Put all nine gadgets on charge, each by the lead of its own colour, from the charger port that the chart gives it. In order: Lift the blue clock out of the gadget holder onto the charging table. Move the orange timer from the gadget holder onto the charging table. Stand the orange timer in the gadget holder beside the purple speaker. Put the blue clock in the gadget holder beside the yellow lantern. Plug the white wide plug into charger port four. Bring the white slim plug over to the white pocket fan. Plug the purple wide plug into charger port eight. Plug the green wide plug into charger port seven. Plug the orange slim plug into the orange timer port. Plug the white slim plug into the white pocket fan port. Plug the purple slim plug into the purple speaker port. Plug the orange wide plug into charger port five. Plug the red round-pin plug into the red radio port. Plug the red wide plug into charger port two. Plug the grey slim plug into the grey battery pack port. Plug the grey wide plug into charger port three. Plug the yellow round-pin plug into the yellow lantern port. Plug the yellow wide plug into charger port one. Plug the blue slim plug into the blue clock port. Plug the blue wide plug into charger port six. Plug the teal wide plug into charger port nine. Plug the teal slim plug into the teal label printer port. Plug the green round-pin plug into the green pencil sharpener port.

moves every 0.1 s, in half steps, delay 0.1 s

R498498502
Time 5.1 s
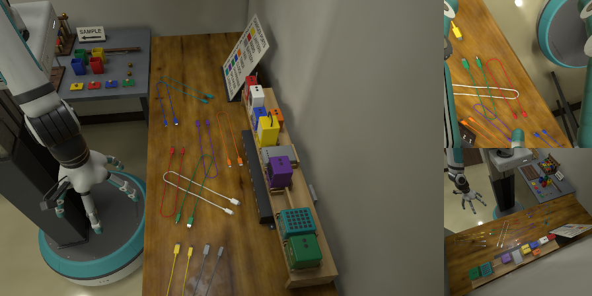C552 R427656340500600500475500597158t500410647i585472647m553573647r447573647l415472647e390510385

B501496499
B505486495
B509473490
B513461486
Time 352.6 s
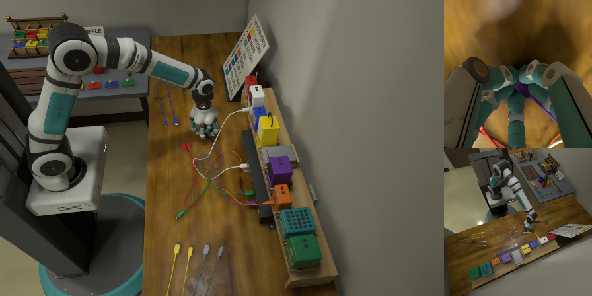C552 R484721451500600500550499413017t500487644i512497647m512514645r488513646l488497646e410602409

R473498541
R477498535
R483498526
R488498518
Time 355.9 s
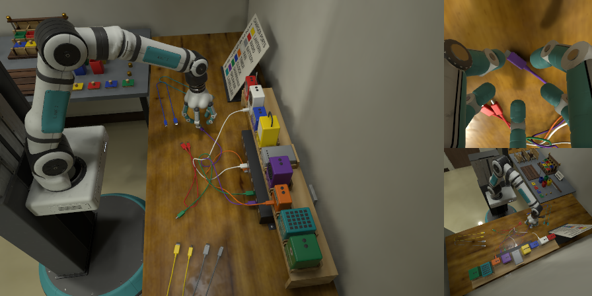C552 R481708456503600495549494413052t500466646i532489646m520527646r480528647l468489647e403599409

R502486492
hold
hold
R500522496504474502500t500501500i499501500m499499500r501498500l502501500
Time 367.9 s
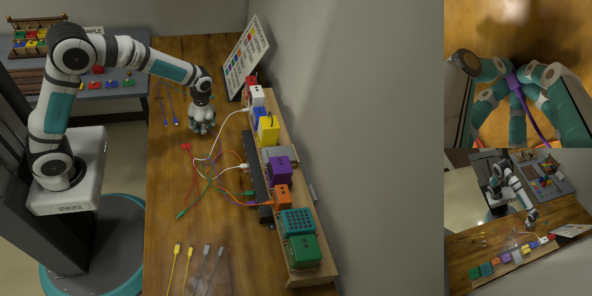C552 R482718453498600501576503435011t500479645i511496646m506508646r493508646l487495647e409601409

R500478498i490504494m494492495r507493495l512505493
R500480498r507493495l513505493
R498488498t500502499m494493494l512505493
Rt500499500i493504496m496496496r504496496l508504495
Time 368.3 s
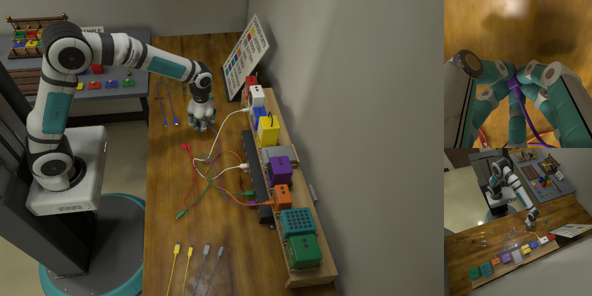C552 R482715453498600501576502435010t500481644i511496646m506507646r494507646l487495647e407600408

hold
Rt500499501r504496497
Rt500502500i493503496m496495497l509503495
hold
hold
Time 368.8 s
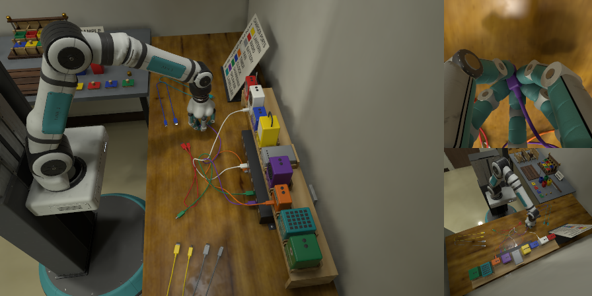C552 R482715453498600501576502435011t500480645i511496646m506508646r493508646l487496647e407600408

Rt500501499
hold
R500496498i492503496r505495496
R502480490506506498500m495494496r505494496l510504495
R507460480514516494500i492503495
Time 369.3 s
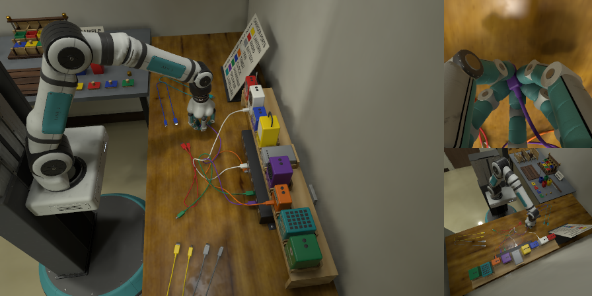C552 R482714453498600502576503435011t500480645i511496646m506508646r494508646l487496647e406599407

R507436468524524493500
R505424460532532493500
R495426454536536493500
R481436452536538493500l510504494
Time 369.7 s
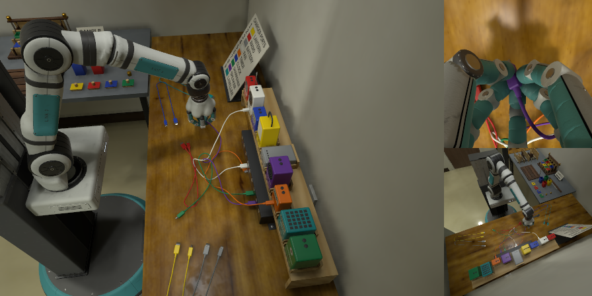C552 R484701446506598521561513422010t500480644i511496646m506508646r494508646l487496647e394593396

R467450451534540495500
R455466449532540499500
R461478443530540499500i491504495
R474484439528542499500
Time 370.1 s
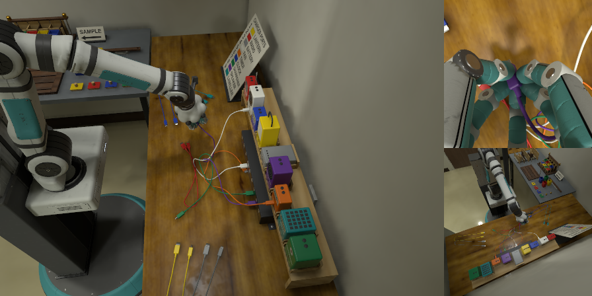C552 R477691436518589542537533413010t500480644i511496646m506508646r494508646l487496647e375589388

R488486440526544497500
R502488440526546497500t500502499i490505494m494493495r506493495l512504493
R514490440526546495500t500503499i488505493m493492494r507492494l513505492
R520490440524544495500
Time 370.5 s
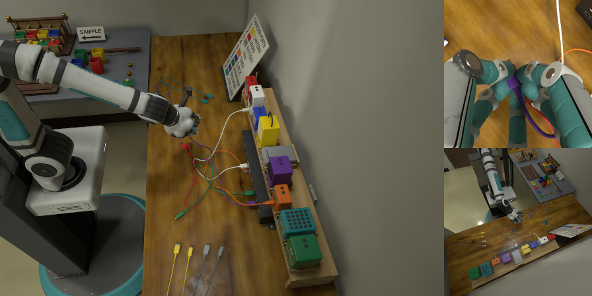C552 R476688424536578550508551414010t500481644i511496646m506507646r494507645l487496647e364589387

R526490441522544495500t500503499
R531492441522546495500
R537494441522546497500
R539496441522546497500m493492493
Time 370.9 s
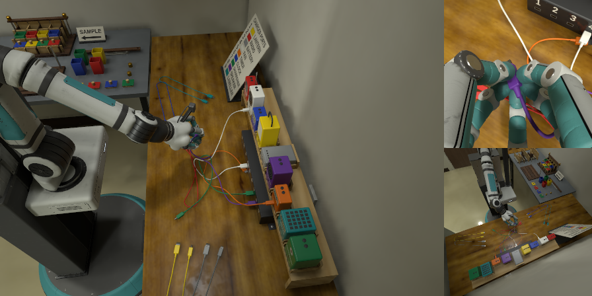C552 R484686409558567546480567429009t500481644i511496646m506507646r494507645l488496647e362590388

R544498439522548497500l513505492
R548502439522548499500
R552508439522548499500
R553512441522546501500
